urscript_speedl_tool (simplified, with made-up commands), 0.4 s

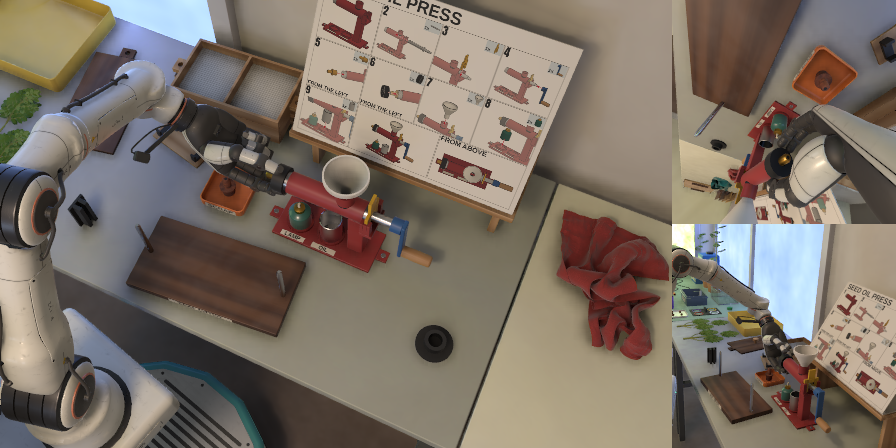R -119 1151 695, 91 1 -41, 7 98 19, 61, tips 21 25 177, 33 107 178, 9 108 178, -14 57 90, -30 56 83. Base. Camera 1307, 0 89 46, 100 0 0

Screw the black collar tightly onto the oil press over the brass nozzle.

speedl(in_tool([-0.002, 0.001, 0.000, 0.00, -0.01, -1.43]), a=5)
rq_move(140)
set_thumb([0.000, 0.000, 0.000])
set_index([0.000, 0.000, 0.000])
set_middle([0.000, 0.000, 0.000])
set_ring([0.000, 0.000, 0.007])
set_little([0.000, -0.001, 0.003])
set_base([0.000, 0.000, 0.000])
